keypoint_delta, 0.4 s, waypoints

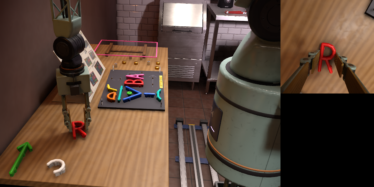R -243 658 926, 0 100 0, 96 0 27, 51. Base. Camera 694, 1 48 88, 100 -2 0

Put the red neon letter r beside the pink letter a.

R506443515509500502489501496 B500500500
